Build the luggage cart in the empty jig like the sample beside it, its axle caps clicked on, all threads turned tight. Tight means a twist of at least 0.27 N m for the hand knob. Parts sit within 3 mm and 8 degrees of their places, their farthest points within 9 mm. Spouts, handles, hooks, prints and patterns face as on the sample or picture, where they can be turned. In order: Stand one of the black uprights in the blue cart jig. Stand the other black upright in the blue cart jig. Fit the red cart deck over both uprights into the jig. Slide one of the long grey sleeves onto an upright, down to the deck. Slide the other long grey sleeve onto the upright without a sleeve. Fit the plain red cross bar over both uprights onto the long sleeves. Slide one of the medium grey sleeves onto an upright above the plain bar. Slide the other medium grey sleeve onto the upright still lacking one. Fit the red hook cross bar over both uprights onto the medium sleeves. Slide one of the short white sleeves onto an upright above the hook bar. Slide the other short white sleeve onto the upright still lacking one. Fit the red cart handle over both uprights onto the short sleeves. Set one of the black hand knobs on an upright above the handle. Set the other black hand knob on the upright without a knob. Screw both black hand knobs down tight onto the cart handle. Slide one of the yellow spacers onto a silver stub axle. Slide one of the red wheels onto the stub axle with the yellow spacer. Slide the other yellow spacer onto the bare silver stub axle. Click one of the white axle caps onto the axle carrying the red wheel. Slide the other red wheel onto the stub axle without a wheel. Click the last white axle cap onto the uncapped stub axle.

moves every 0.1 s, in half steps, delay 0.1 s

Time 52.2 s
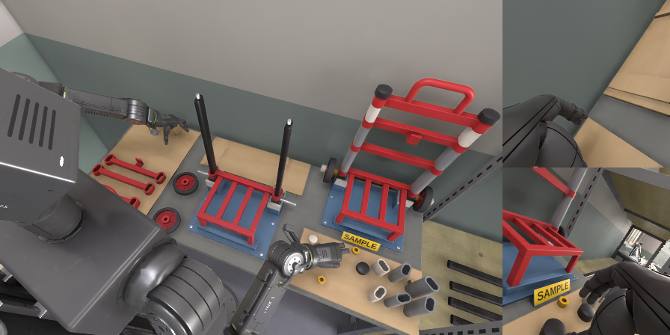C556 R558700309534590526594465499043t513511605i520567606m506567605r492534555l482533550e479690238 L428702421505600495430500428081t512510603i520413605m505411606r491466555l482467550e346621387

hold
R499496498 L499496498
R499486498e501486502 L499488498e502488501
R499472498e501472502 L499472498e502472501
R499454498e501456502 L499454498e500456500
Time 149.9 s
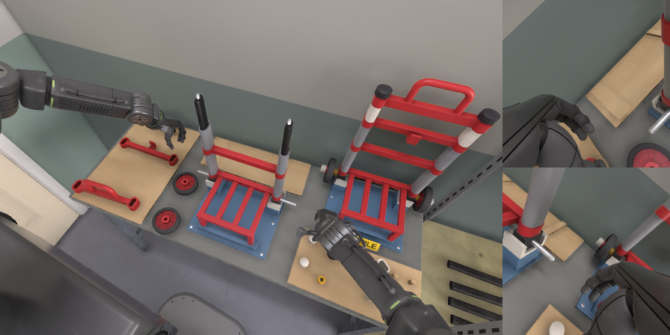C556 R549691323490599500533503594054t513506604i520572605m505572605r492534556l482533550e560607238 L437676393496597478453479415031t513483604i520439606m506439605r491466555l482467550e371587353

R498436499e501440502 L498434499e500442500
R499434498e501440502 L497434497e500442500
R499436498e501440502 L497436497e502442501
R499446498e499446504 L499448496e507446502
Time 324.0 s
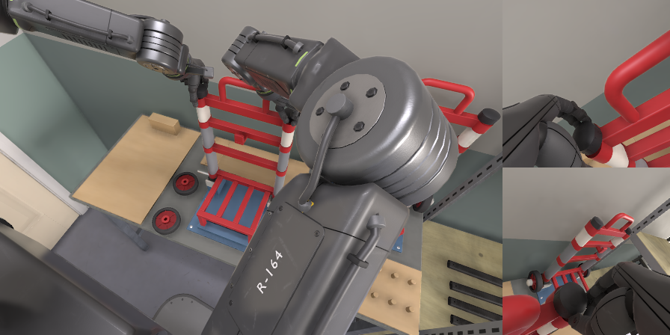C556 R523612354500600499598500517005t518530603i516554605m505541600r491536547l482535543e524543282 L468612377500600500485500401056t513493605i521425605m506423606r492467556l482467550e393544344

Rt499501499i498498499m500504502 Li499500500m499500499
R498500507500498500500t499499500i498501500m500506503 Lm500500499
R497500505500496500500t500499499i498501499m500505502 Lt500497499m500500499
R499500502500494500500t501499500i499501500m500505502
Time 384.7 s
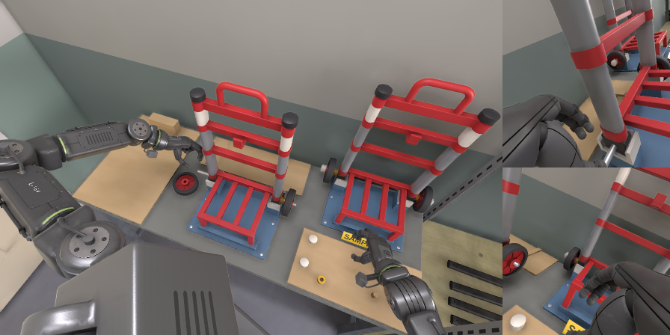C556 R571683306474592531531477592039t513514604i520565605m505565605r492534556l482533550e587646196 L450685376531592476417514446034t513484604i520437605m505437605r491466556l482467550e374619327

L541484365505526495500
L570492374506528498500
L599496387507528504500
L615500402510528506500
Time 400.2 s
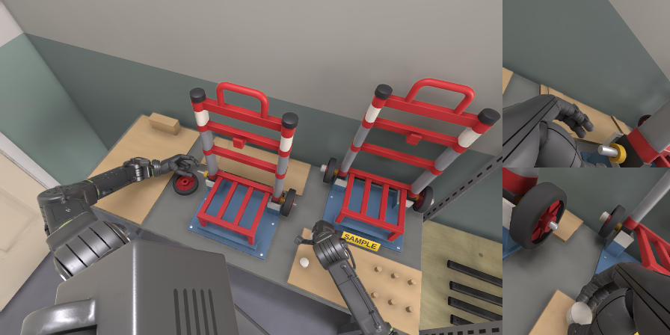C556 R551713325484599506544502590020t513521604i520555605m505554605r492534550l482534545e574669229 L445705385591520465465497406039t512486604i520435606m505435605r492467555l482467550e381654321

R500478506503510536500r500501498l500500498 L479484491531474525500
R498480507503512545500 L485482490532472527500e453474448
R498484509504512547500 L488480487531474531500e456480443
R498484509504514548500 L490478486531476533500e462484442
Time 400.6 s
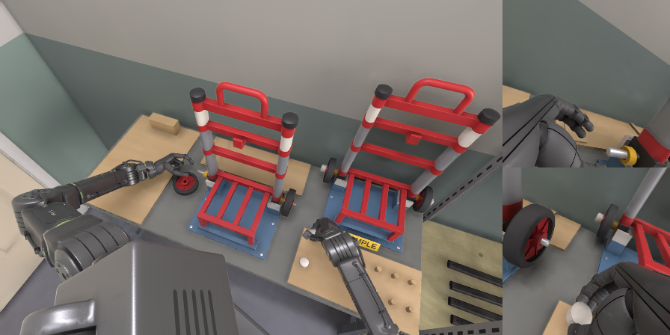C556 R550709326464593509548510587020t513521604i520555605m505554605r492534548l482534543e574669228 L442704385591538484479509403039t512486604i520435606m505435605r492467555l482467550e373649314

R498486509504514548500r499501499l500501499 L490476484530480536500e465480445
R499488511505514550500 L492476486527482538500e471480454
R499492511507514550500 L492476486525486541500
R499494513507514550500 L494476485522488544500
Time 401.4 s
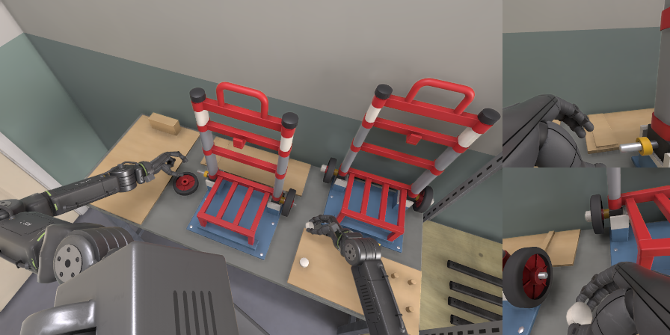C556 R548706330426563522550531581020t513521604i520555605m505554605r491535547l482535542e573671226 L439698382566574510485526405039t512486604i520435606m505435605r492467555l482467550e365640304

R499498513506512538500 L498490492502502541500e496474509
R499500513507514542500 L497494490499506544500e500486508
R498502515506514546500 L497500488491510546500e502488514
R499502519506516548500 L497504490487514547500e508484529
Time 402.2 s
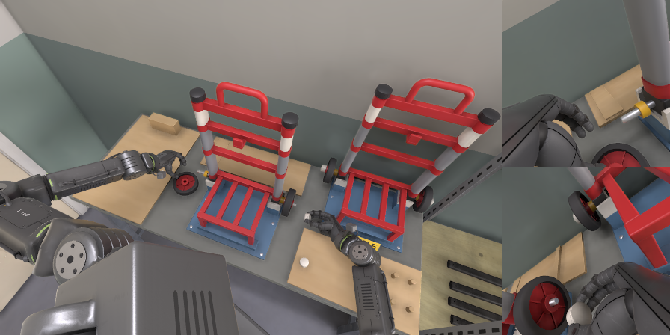C556 R547706337409519537541549577020t513521604i520555605m505554605r491535547l482535542e565678229 L437700380525597501468509406039t512486604i520435606m505435605r492467555l482467550e365632310

R496508532505512544500 L503538495491508521500e517502535
R494508531504510540500 L503536495495504514500e515504527
R488506526504508532500 L501526496e510506516
R485504521502506524500 Le506506509
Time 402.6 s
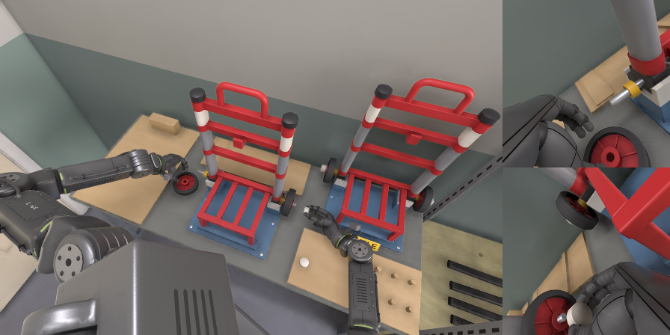C556 R547706343410496543533556576020t512521604i520555605m505554605r491536547l482535542e558681235 L437706379514599495463500407039t512486604i520435606m505435605r492467555l482467550e368632316

R480502518502504514500
R477498514
R480498509
R486498504
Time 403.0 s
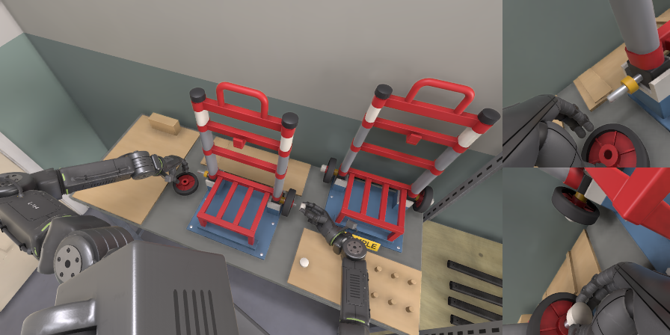C556 R543706347411488545530558576020t512521604i520555605m505554605r491536547l482535542e554682239 L437707379513599495463500407039t512486604i520435606m505435605r492467555l482467550e369633317

hold
hold
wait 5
R496498499499504498500t502516495i498491497m501492496l500500501
R492498500499508496500t503522493i498488496m500489495
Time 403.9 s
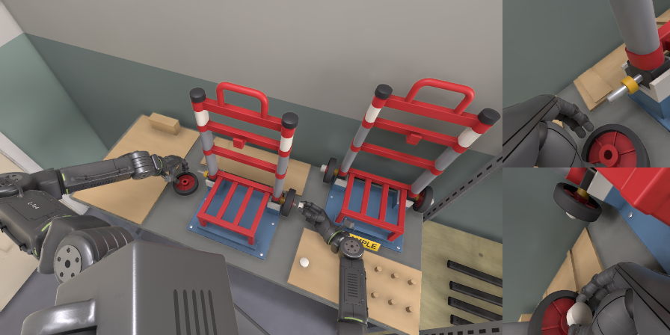C556 R543706347411488545530558576020t512521604i520555605m505554605r491536547l482535542e553682239 L437707379513599495463500407039t512486604i520435606m505435605r492467555l482467550e369633317

R486498502t503523492
R482498503t503524492i498486496m499488495
R483498505499502498500
R483498505
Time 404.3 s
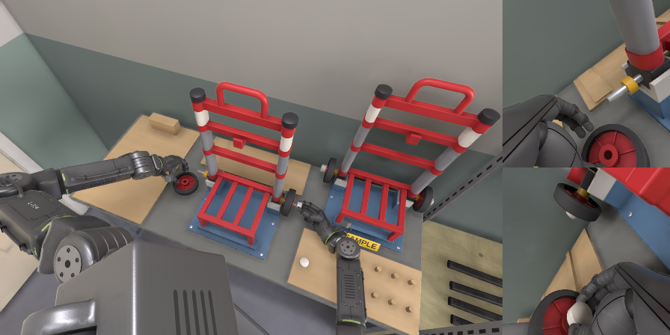C556 R541706347413489548534558574019t512522604i520554605m505554605r491536547l481535543e553683237 L437707379513599495463500407039t512486604i520435606m505435605r492467555l482467550e369633317

R481498505t503525491i498485495m500487495
R479498506t503524492i498486495
R475498507m500488495
R470498510t503527490i498485494m500486494
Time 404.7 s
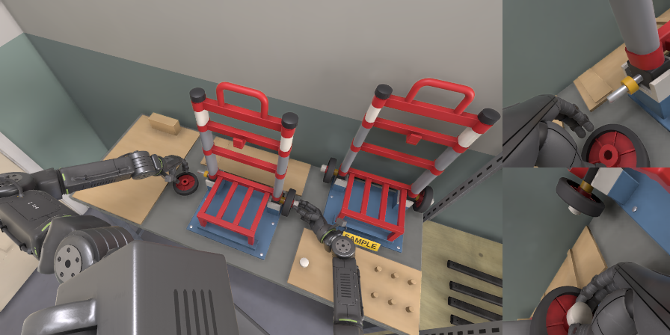C556 R538707349413490549535558574019t512522604i520554605m505553605r491536547l481535543e552684238 L437707379513599495463500407039t512486604i520435606m505435605r492467555l482467550e369633317

R466498511t504530487i498484493m500485493
R464498512t504533485i498482493m499485493
Ri498484494
Rt504534485
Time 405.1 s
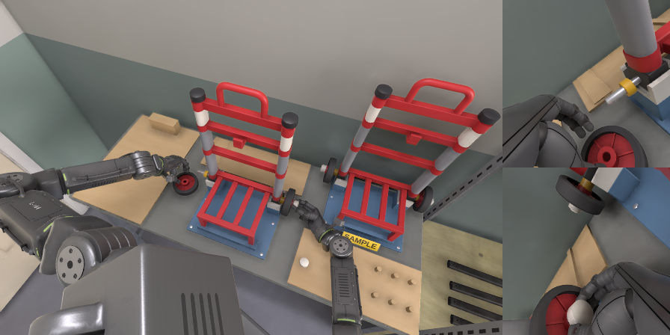C556 R537707349413490549535558573017t512522604i521553605m505551603r491536547l481535543e551684238 L438707379513599495463500407039t512486604i520435606m505435605r492467555l482467550e369633317

hold
hold
R479494506
R484494502
R492496500
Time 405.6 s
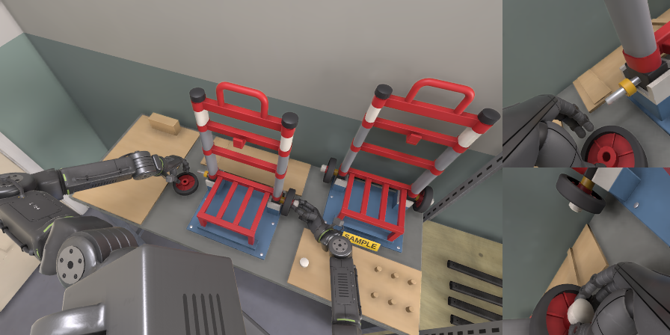C556 R537707349413490549535558573017t512522604i522553605m503550602r491536547l481535543e551684238 L438707379513599495463500407039t512486604i520435606m505435605r492467555l482467550e369633316

R496496499
R501496496
R505496495
R507496494
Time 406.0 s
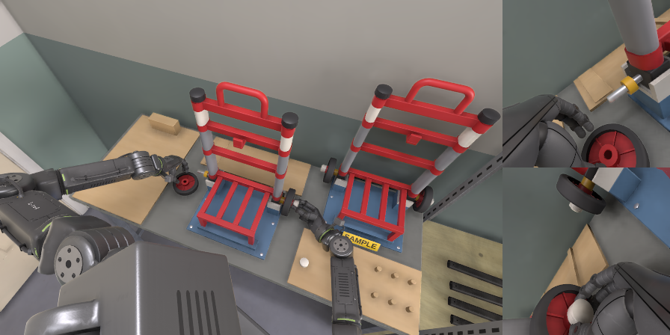C556 R537707349413490548535558574017t512523604i522553605m503550603r491536547l481535543e551684238 L437707379513599495463500407039t512486604i520435606m505435605r492467555l482467550e368633316

hold
R507498496t506529488i496485495
Rt506524491i496488496m501488495
Rt506527489i496486495m501487493
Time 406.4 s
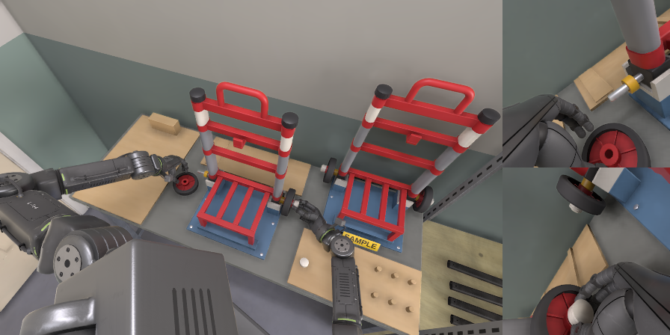C556 R538707349413490548534558574017t511523604i521554605m503551604r491536547l481535543e552684238 L436707379513599495463500407039t512486604i520435606m505435605r492467555l482467550e369633316

Rt504523492i498487496m501489495
Rt504526490i498485495m501488494
Rt504529488i498484494m500486493
R505496495m500486493
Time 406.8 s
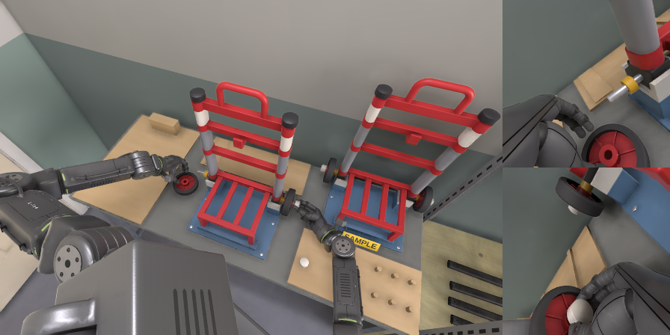C556 R539707348413490548534558574018t512523604i520554605m505551604r491536547l481535543e552684238 L437707379513599495463500407039t512486604i520435606m505435605r492467555l482467550e369633317

R511496493t503526490i498486495m500488494
R518498489501498502500t503524491i498487495
R524498488502494506500t503523492i498488496m501489495
R527500487503492505500t502519494i498490497m501491496
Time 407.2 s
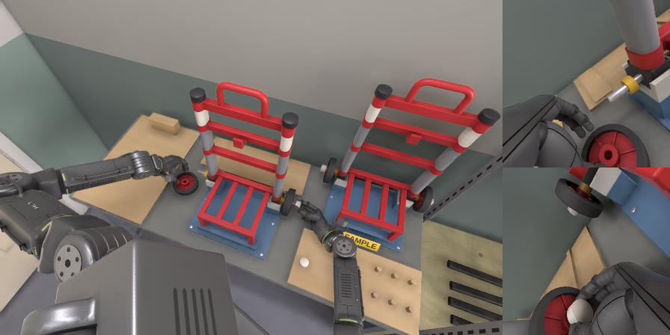C556 R540707348413490548534558574017t512523604i520554605m504551604r491536547l481535543e552683237 L437707379513599495463500407039t512486604i520435606m505435605r492467555l482467550e369633316

R527498487t501514496i499492498m500493497
R529498486502496499500i499493498
R526496483498496494500
R521496478499496488500
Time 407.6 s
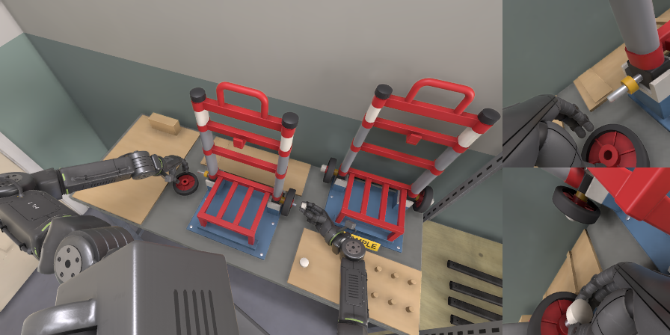C556 R545707346411488545530558576018t512522604i521554605m504551604r491536547l481535543e554682238 L437707379513599495463500407039t512486604i520435606m505435605r492467555l482467550e369633317

R514494474499494480500e533488475
R510494468496492470500e539486467
R507490465496490462500e544480462
R504490462495488456500
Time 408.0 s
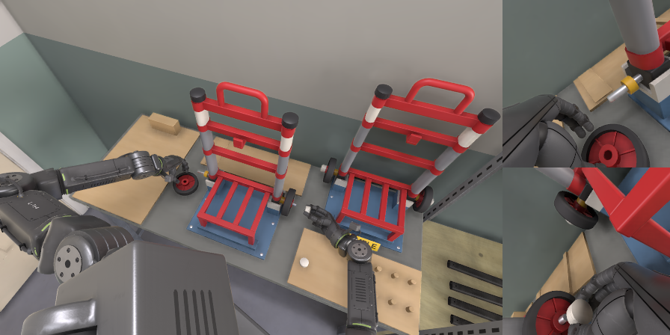C556 R547706342409499542535555576018t512522604i521554605m504551604r491536547l481535543e560680233 L437707379513599495463500407039t512486604i520435606m505435605r492467555l482467550e369633317

R502488462496488453500
R501490465496486452500t501518495i498492498m500491496
R502490468496486452500t501520494i498491497m500490495
R503492472493486450500
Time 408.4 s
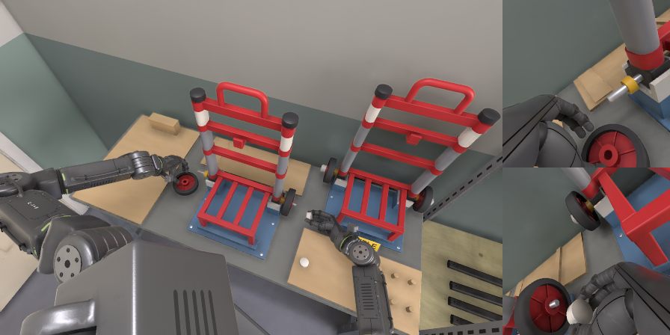C556 R548706337409521537542548577018t512522604i521554605m504551604r491536547l481535543e565677228 L437707379513599495463500407039t512486604i520435606m505435605r492467555l482467550e369633317

R502494475493486450500t501516496i499492498m500492496
R502496477494484452500t501514496i499494498
R501498479494484452500m501493497
R503498481494484452500
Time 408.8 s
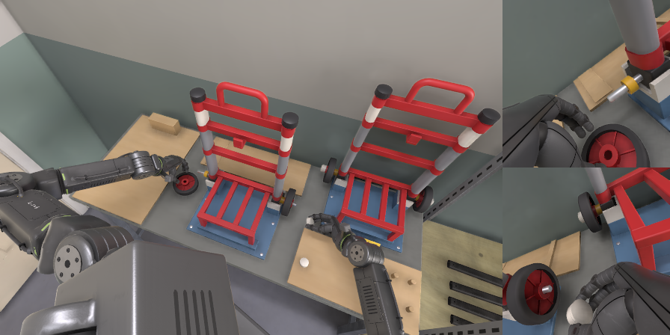C556 R548706332417549527548538579018t512522604i521554605m504551604r491536547l481535543e572672226 L437707379513599495463500407039t512486604i520435606m505435605r492467555l482467550e369633317

R502498483494484452500
R502500485494484452500t500514497
R502502485494484452500i499495499
R502504485496484452500
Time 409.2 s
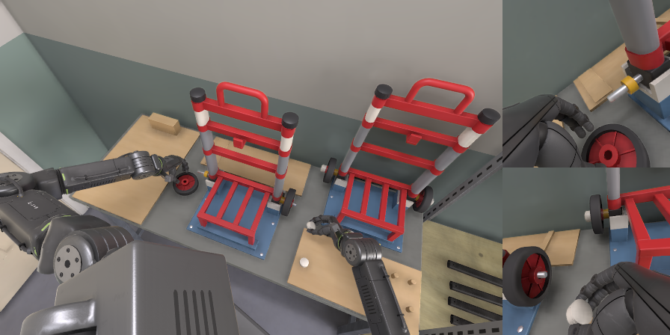C556 R549706330429568519550528582019t512521604i521554605m505551604r491536547l481535543e574670226 L437707379513599495463500407039t512486604i520435606m505435605r492467555l482467550e369633317

R502504485496486452500
R500506485496486452500
R500508485495486450500
R503512487496486452500
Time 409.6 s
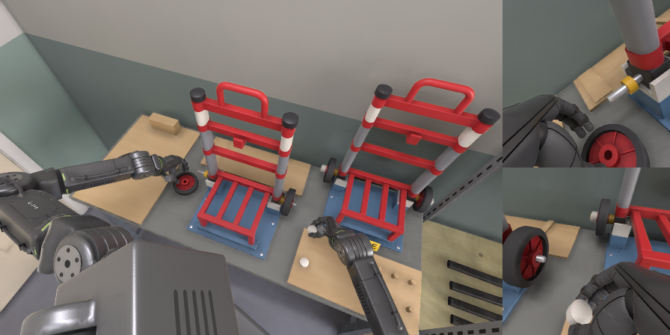C556 R550708327452587511549516586019t512521605i521554605m505551604r491536547l481535543e575668227 L437707379513599495463500407039t512486604i520435606m505435605r492467555l482467550e369633317

R503514487496486452500
R503516489497488457500
R502518491498492469500
R500522494499494480500
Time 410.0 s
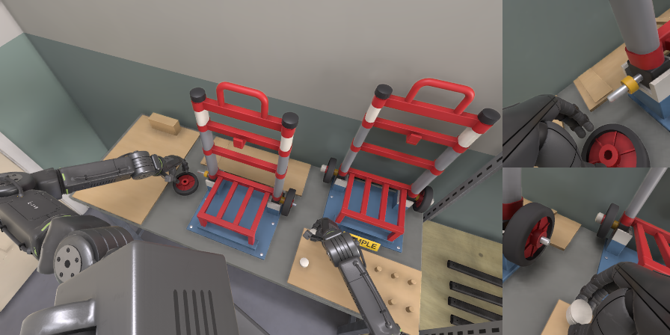C556 R551711325475597507545505589019t512521605i521554605m505551604r491536547l481535543e575668229 L437707379513599495463500407039t512486604i520435606m505435605r492467555l482467550e369633317

R500528494500496484500
R500532494500496484500
R500530494498498486500
R501528496499498490500
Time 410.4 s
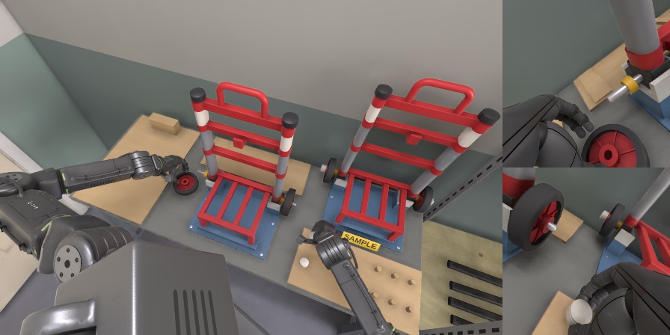C556 R552715325484598506544502590019t512521605i521554605m505551604r491536547l481535543e574669229 L437707379513599495463500407039t512486604i520435606m505435605r492467555l482467550e369633317

R499524496
R499518498e501500502
Re502498501
hold
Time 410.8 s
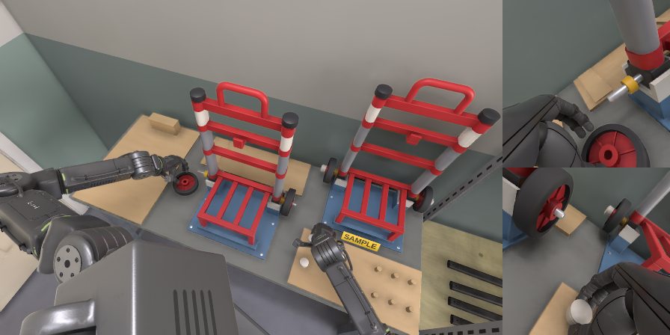C556 R551720324488599505543500590019t512521605i521554605m505551604r491536547l481535543e573670229 L437707379513599495463500407039t512486604i520435606m505435605r492467555l482467550e369633317

R501500498
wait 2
Rt500507498i500498499m500496498
Rt501500500i500499500m500499500
Rt500499500i500501500m500501500
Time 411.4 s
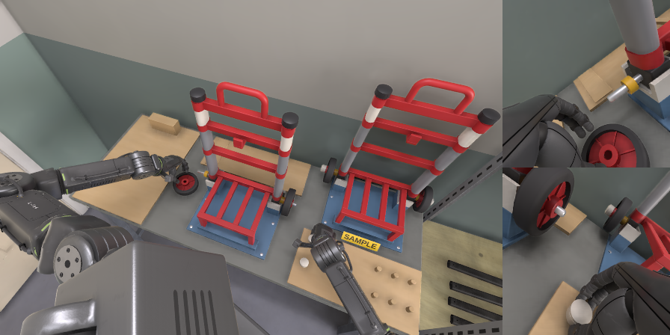C556 R552720324488599505543500590019t512521605i521554605m505551604r491536547l481535543e573670229 L437707379513599495463500407039t512486604i520435606m505435605r492467555l482467550e369633317

Rt500499500i500502500m500502500
Rt500499500i500503500m500502500
Rt500498500i500503500m500503500
Rt500493500i500508500m500510501r500499503l501499502
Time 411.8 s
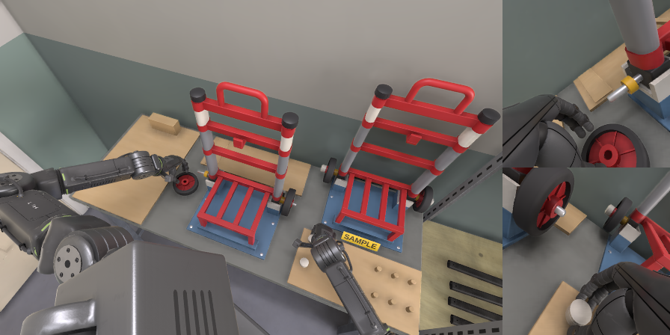C556 R552720324488599505543500590024t512519605i521557605m505554604r491536547l481535543e573670229 L437707379513599495463500407039t512486604i520435606m505435605r492467555l482467550e369633317

Ri499509500m500511501l500499502
Rm500509501r500498506l501498504
Ri499503500m500507501r500499503l500499503
Rm500506501l500500503
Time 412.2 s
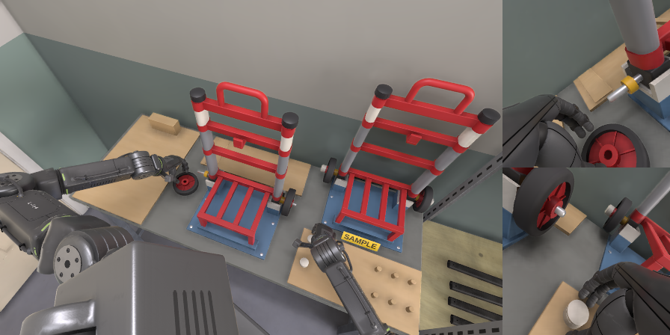C556 R552720324488599506543500590039t512513605i520565605m505563605r492535550l482534545e573670229 L437707379513599495463500407039t512486604i520435606m505435605r492467555l482467550e369633317

Rm500505500r500500502l500500502
hold
R499498498m500503500
R499496498t500501500r500500502l501500501
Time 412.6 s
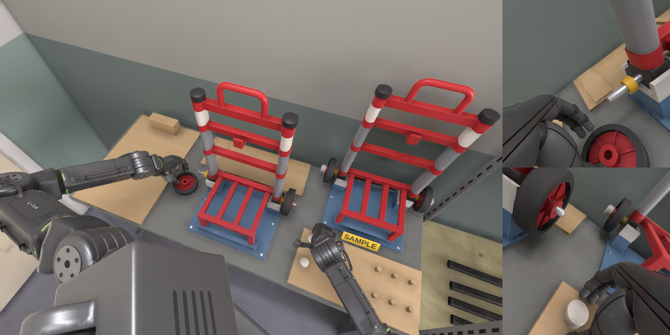C556 R552720324488599505543500590042t512512605i520566605m505568605r492534554l482533549e573670229 L437707379513599495463500407039t512486604i520435606m505435605r492467555l482467550e369633317

R499492498m500501501
R501492498m500499501
R501492498m500497500l500500501
R501494498
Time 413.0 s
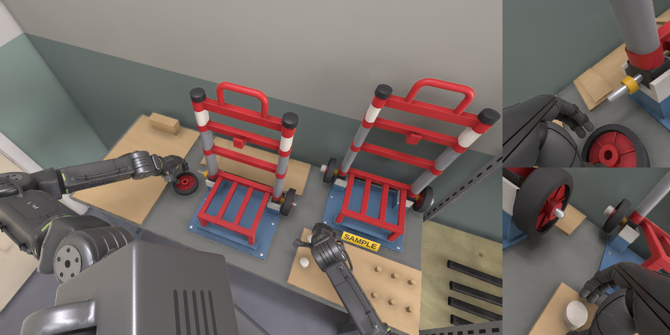C556 R552719324488599505543500590041t512513605i520566605m505568606r492534555l482533550e573670229 L437707379513599495463500407039t512486604i520435606m505435605r492467555l482467550e369633317

hold
hold
hold
R495502497t500503500i500497500m500497500
R489504499t500505500i500495500m500495500
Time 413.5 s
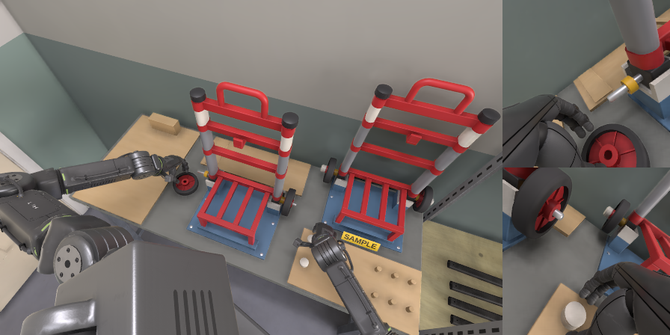C556 R552718324488599505543500590040t512513605i520566605m505566605r492534555l482533550e573670229 L437707379513599495463500407039t512486604i520435606m505435605r492467555l482467550e369633317

Rt500505500i500495500m500495500
Rt500505500i500495500m500495500
Rt500505500i500495500m500495500
Rt500505500i500495500m500495500
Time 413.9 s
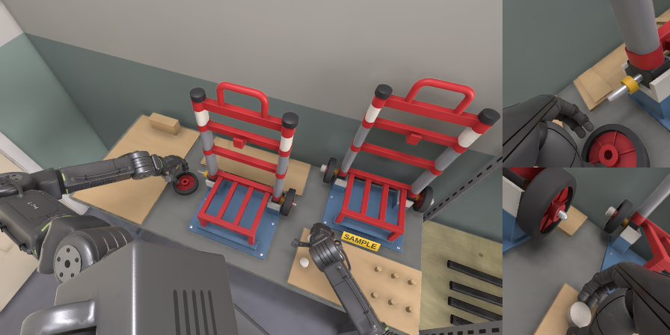C556 R550719324488599505543500590029t512519605i520560605m505560605r492534555l482533550e572670229 L437707379513599495463500407039t512486604i520435606m505435605r492467555l482467550e369633317

Rt500506500i500494500m500495500
Rt500501500i500499500m500495500
Rt501506498i500497499m500498499
Rt501515496i499494498m500495498r500500498l500500498
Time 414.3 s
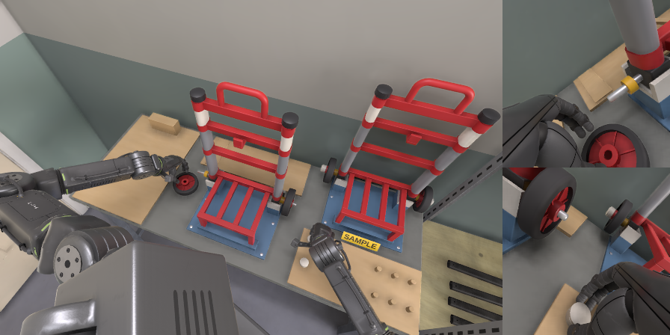C556 R550719324488599505543500590023t512520605i520556606m505556606r492534555l482533550e572670229 L437707379513599495463500407039t512486604i520435606m505435605r492467555l482467550e369633317

Rt502523492i499490497m500492496
Rm500491496r500500497l501500498
R499492498t502521493i498488497m499490496l501500498
R499480498m499489496r500500498
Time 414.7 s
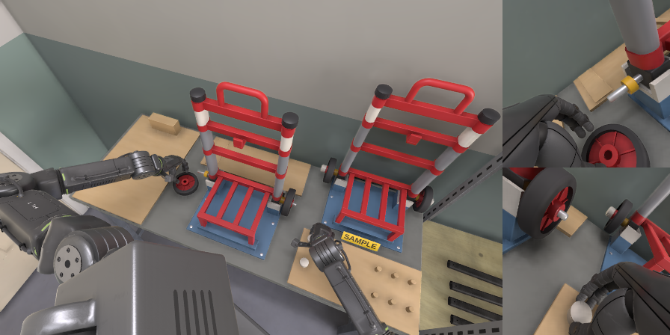C556 R550719324488599505543500590020t512523604i521556605m506556605r492534553l482533548e572670229 L437707379513599495463500407039t512486604i520435606m505435605r492467555l482467550e369633317

R499468498501500502500r500500498l500500498
R499460498501500504500t503521493i498488496m500490496r500500498l500500498
R500460500501502510500
R501466502501506518500r500500498l500501498
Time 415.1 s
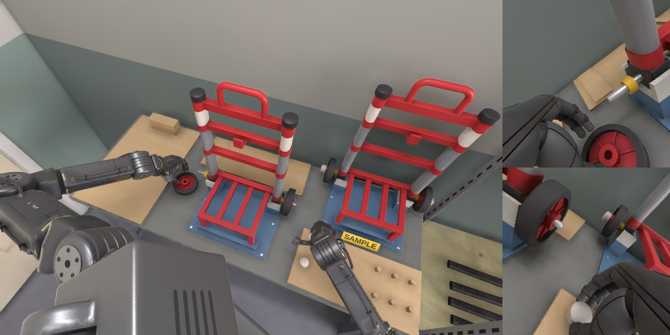C556 R550714324486599506543501590020t512523604i520556606m505556605r492534550l482533546e574669230 L437707379513599495463500407039t512486604i520435606m505435605r492467555l482467550e369633317

R501472504501508527500
R500478506503512536500
R500480508503512543500r500501498l500501499
R500484508504514547500
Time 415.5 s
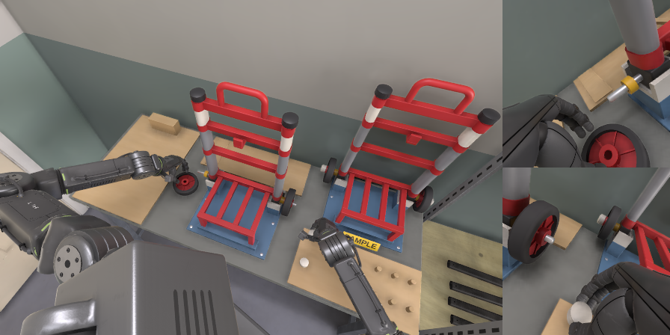C556 R550710326470595508547508588020t512523604i520556605m505556605r492534548l482534544e575668229 L437707379513599495463500407039t512486604i520435606m505435605r492467555l482467550e369633317

R500486508503514549500
R500488508504516548500
R501490510505516550500r499501499l500500499
R501492510504516548500
